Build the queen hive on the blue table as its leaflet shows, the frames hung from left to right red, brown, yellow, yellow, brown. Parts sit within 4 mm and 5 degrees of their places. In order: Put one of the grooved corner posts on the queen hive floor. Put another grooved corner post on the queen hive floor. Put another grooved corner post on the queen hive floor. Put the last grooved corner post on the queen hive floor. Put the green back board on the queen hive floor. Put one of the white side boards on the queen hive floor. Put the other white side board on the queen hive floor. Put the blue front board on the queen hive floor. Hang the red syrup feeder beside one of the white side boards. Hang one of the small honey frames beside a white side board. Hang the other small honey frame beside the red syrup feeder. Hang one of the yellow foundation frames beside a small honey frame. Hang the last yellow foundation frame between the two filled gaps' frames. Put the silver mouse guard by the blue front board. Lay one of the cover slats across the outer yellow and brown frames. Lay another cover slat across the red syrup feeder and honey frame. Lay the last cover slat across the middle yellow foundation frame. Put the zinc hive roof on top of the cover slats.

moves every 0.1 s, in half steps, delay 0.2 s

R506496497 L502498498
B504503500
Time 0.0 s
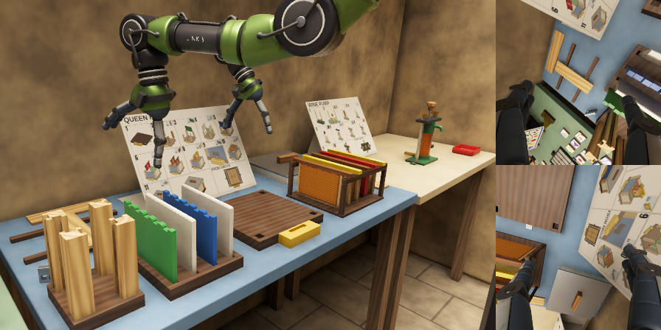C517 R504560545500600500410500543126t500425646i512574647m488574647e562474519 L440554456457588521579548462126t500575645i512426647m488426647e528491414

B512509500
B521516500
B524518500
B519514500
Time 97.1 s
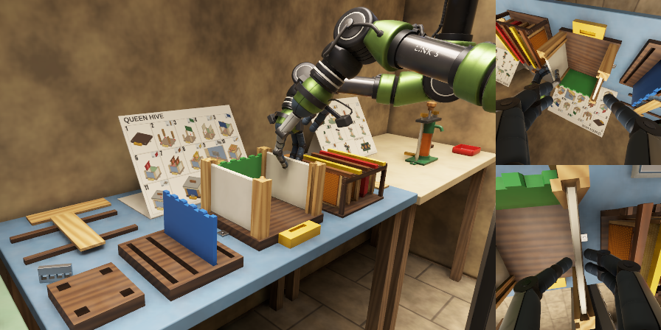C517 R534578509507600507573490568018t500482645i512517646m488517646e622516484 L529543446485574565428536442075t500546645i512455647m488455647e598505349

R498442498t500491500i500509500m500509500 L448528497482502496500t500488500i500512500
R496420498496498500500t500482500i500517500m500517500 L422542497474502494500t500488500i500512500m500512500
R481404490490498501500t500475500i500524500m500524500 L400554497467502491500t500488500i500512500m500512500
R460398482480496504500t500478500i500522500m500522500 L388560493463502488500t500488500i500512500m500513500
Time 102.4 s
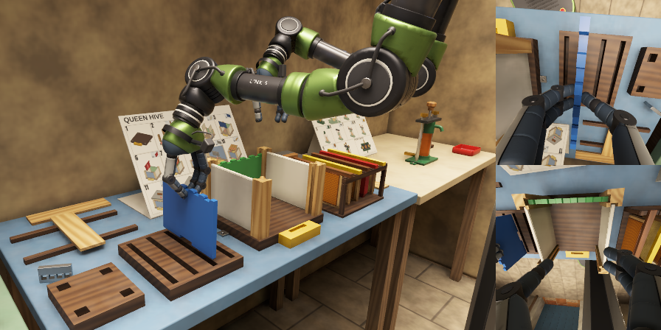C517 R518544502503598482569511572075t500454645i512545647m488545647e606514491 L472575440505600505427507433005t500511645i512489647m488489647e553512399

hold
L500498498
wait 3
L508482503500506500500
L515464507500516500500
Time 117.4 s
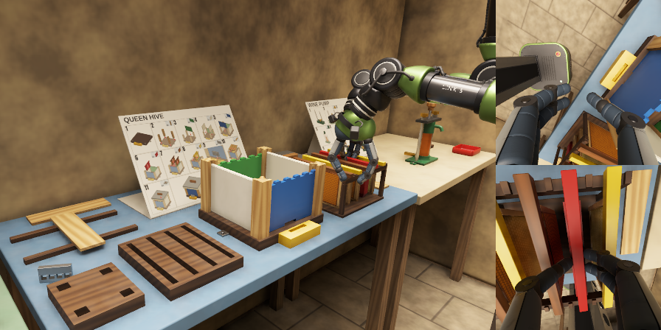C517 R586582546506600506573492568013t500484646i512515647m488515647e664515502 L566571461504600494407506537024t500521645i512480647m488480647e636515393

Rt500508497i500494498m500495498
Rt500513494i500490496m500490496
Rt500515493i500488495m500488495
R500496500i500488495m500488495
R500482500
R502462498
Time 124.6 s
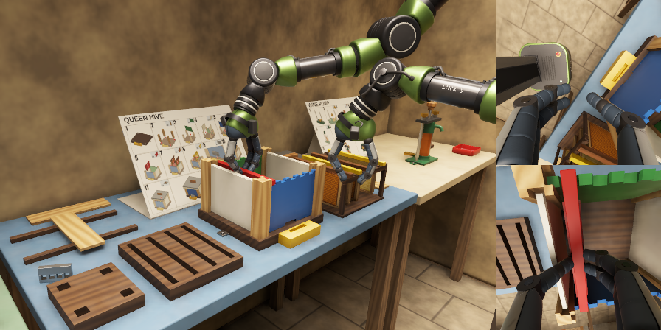C517 R501575479506600506573492568012t500485645i512514646m488514646e593492500 L566571461504600494407506537024t500521645i512480647m488480647e636515393

Rt500498500
R502502500
hold
R502488500
R504468500
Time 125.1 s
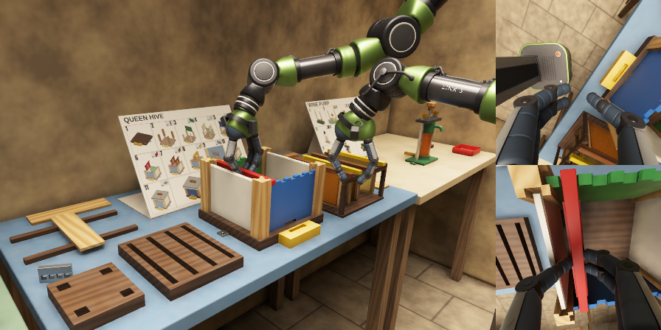C517 R501575479506600506573492568015t500484645i512516646m488516646e593492500 L566571461505600494407506537024t500521645i512480647m488480647e636515393

R508448505t500497500i500503500m500503500
R517438514
R537446532t500497500
R563464552t500498500i500502500
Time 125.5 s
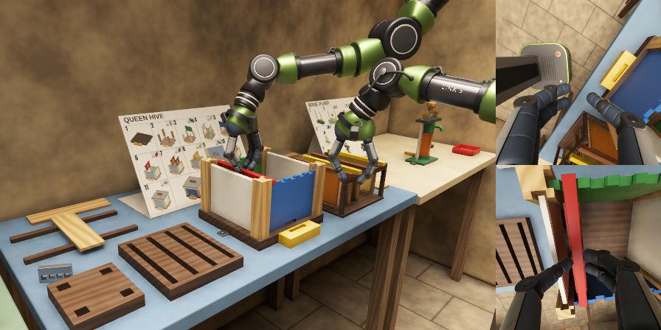C517 R502570480505600506573492568018t500482645i512517646m488517646e596494501 L566571461505600494407506537024t500521645i512480647m488480647e636515393

R586482570500498500500
R599492582t500499500
R604496586m500501500
R606500586
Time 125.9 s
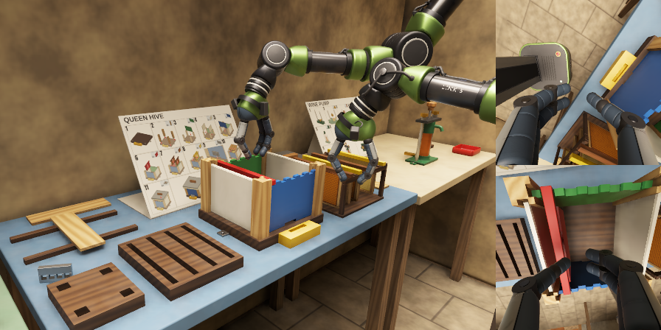C517 R512564488505600506573492568022t500480645i512519646m488519646e610504506 L566571461505600494407506537024t500521645i512480647m488480647e636515393

R607502584500500498500
R609504585
R609508583
R609510583500500498500
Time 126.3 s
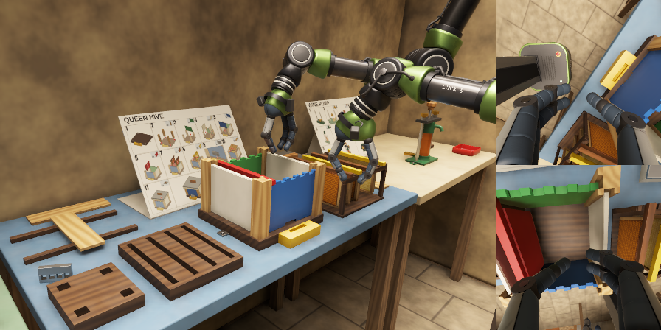C517 R529564503505600505573493568023t500479645i512519646m488520646e628512510 L566571461505600494407506537024t500521645i512480647m488480647e636515393

R609514583
R609518581
R609520581
R609522579
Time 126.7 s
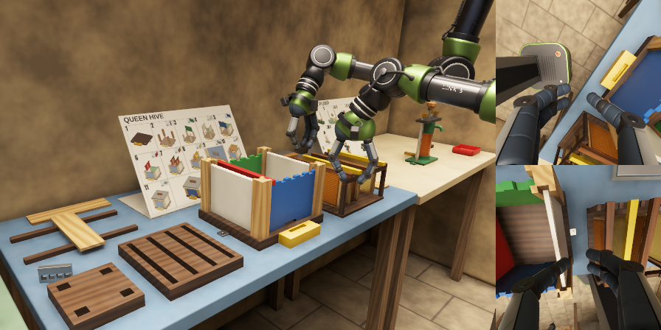C517 R547566517505600505573493568023t500479645i512519646m488520646e644515511 L566571461505600494407506537024t500521645i512480647m488480647e636515393

R607524576
R604526570
R591526561502502498500
R572522547
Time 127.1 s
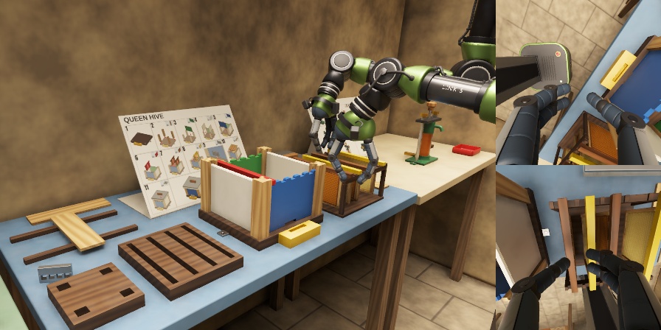C517 R565570530505600505573493568023t500479645i512519646m488520646e657516508 L566571461505600494407506537024t500521645i512480647m488480647e636515393

R547516531
R527508515
hold
R504500500
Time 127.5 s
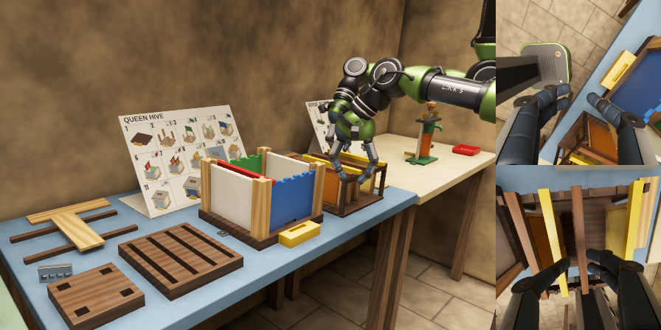C517 R577574538506600505573492568023t500479645i512519646m488520646e662515505 L566571461504600494407506537024t500521645i512480647m488480647e636515393

hold
hold
R502518498
R502536498
R502548498
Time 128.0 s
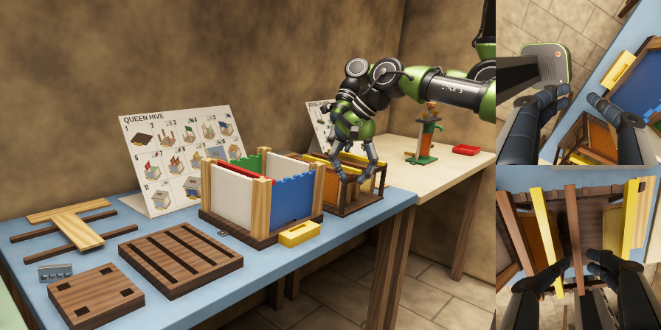C517 R577574538506600506573491568023t500479645i512519646m488520646e662515505 L566571461504600494407506537024t500521645i512480647m488480647e636515393

R500546498
R500532498
hold
hold
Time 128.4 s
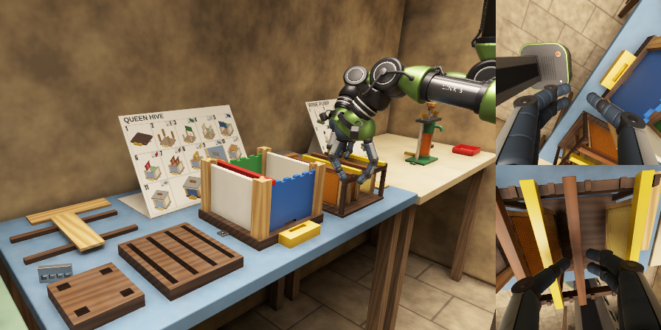C517 R577581538507600506573491568023t500479645i512519646m488520646e662515506 L566571461504600494407506537024t500521645i512480647m488480647e636515393

Rt500503500i500497500m500497500
Rt500504500i500496500
Rm500496500
Rt500504500i500496500m500496500
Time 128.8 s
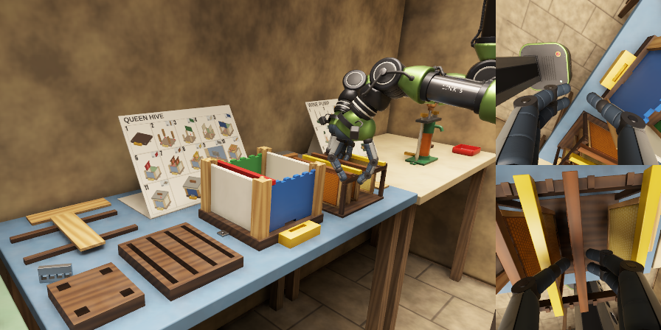C517 R577583538506600506573491568021t500481645i512518646m488519646e662515506 L566571461504600494407506537024t500521645i512480647m488480647e636515393

Rt500504500i500496500
R502498498t500504500i500501500m500499500
Rt500502500i500499500
Rt500507497i500494498m500495498
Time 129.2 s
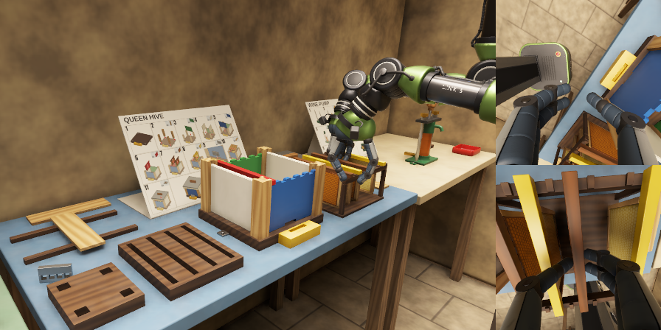C517 R577583538506600506573491568014t500485646i512516647m488516646e662515506 L566571461504600494407506537024t500521645i512480647m488480647e636515393

Rt500512494i500488496m500489496
Rt500514493i500487495m500488496
R502496500t500514494i500487495m500488496
R502480500
R502460498
R502434498
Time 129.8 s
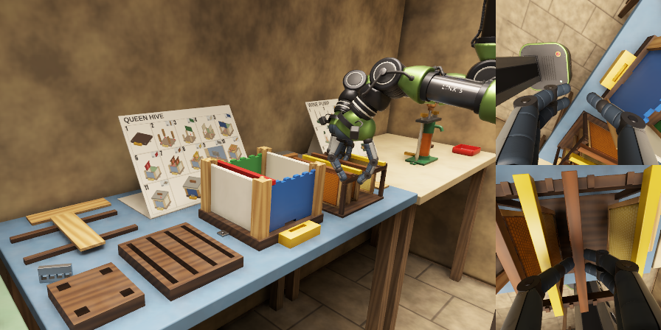C517 R577582538506600506573491568011t500487644i512514646m488515646e662515505 L566571461504600494407506537024t500521645i512480647m488480647e636515393

R502412498
R502398498
R502392498
R502394498
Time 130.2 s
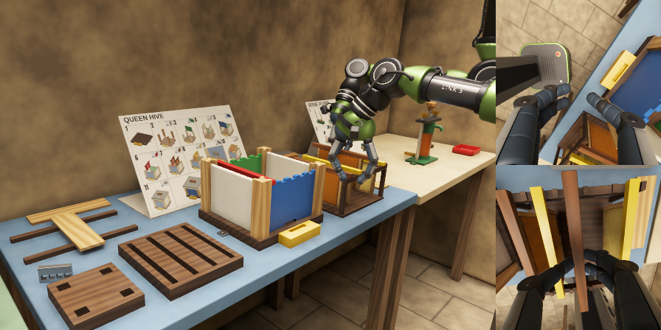C517 R577570538506600506573492568011t500487645i512514646m488515646e662515505 L566571461504600494407506537024t500521645i512480647m488480647e636515393

R500400500
R500418500
R502436500
R502462498
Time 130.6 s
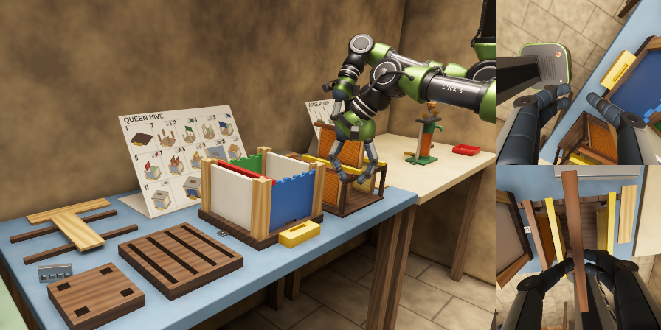C517 R577553538506600506573492568011t500487645i512514646m488515646e661515506 L566571461504600494407506537024t500521645i512480647m488480647e636515393

hold
hold
hold
hold
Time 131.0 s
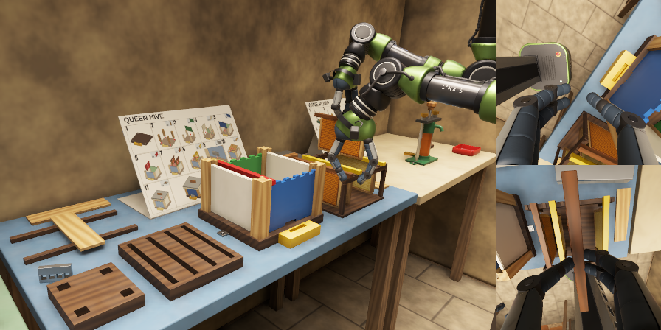C517 R577549538506600506573491568011t500487645i512514646m488515646e659516507 L566571461504600494407506537024t500521645i512480647m488480647e636515393

hold
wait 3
R485490489
R464482477
R438474458
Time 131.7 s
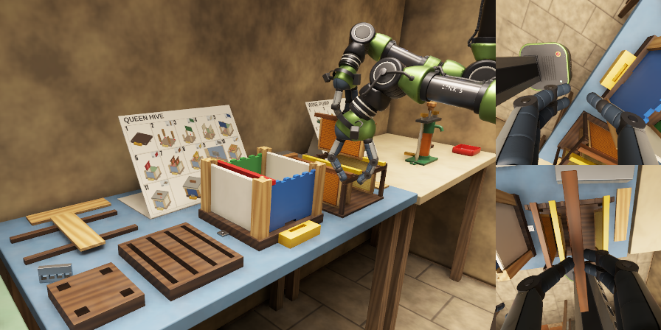C517 R577549537506600506573491568011t500487645i512514646m488515646e659516507 L566571461504600494407506537024t500521645i512480647m488480647e636515393

R417468446500498500500
R402468434
R394468428
R393470426
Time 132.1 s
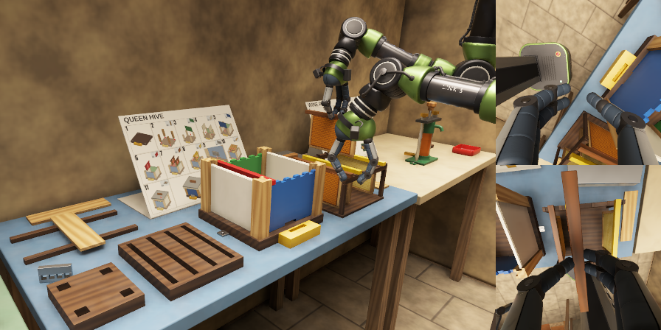C517 R564545530507600506573491568011t500487645i512514646m488514646e650515511 L566571461504600494407506537024t500521645i512480647m488480647e636515393

R393470424
R393474422
R393480422
R399490424500502502500
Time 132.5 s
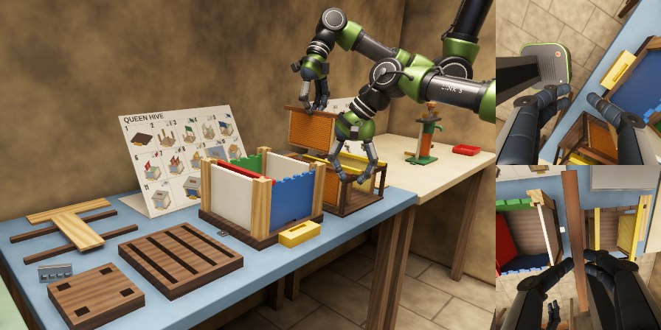C517 R546540518507600506572491568011t500487645i512514646m488515646e634513513 L566571461504600494407506537024t500521645i512480647m488480647e636515393

R410504429
R437528446
R461554464
R483580484
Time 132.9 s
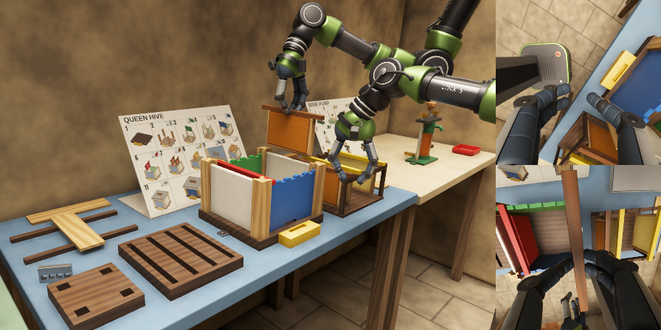C517 R529542505507600506573491568011t500487645i512514646m488515646e621509511 L566571461505600494407506537024t500521645i512480647m488480647e636515393

R497596494
R502604498
R504602500
R504588500
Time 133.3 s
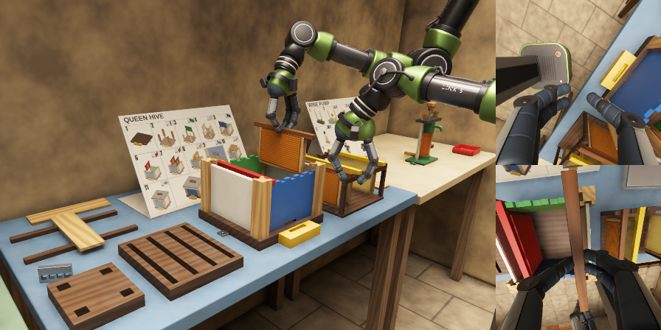C517 R527556504507600506573491568011t500487645i512514646m488515646e622510510 L566571461504600494407506537024t500521645i512480647m488480647e636515393

R504568500
R502540500
hold
hold
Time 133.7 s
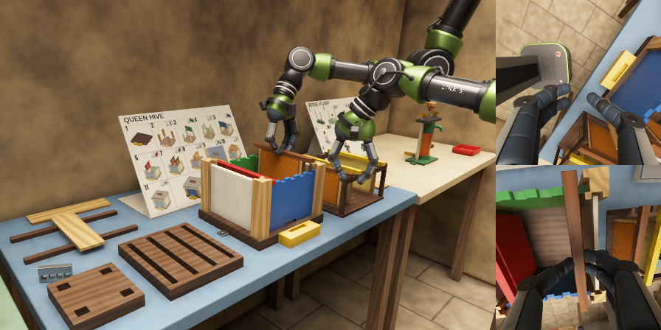C517 R527569504507600506573491568011t500487645i512514646m488515646e623510510 L566571461505600494407506537024t500521645i512480647m488480647e636515393

hold
hold
hold
hold
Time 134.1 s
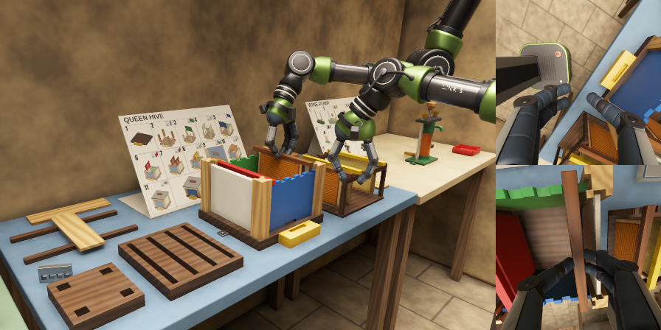C517 R527570504506600506573491568011t500487645i512514646m488515646e623510510 L566571461504600494407506537024t500521645i512480647m488480647e636515393

R502494498
hold
hold
R502496500
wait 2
R502502500
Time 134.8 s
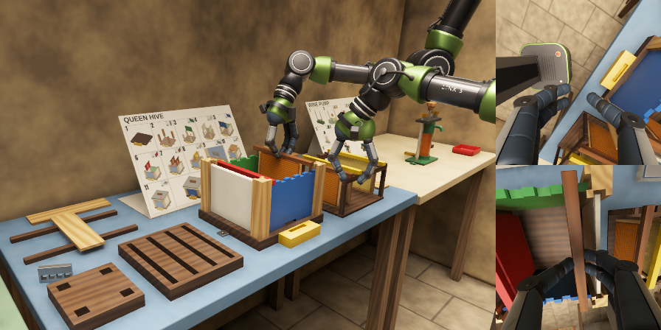C517 R527570504506600506573491568011t500487645i512514646m488515646e623510510 L566571461504600494407506537024t500521645i512480647m488480647e636515393

R504506500498500500500
R504514500
R504520500
R502522500
R502520500
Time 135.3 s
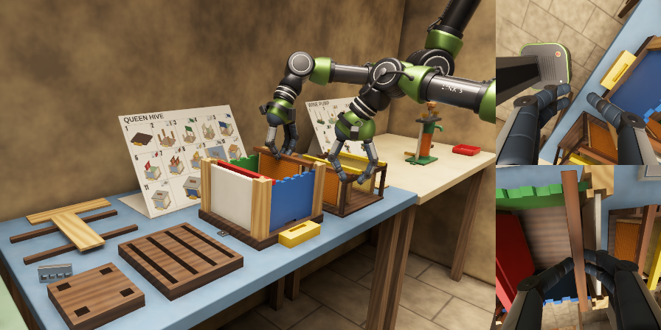C517 R528571504507600505573492568011t500487645i512514646m488515646e623510510 L566571461504600494407506537024t500521645i512480647m488480647e636515393

R502514500
R502506500
hold
Rt500513495m500488495
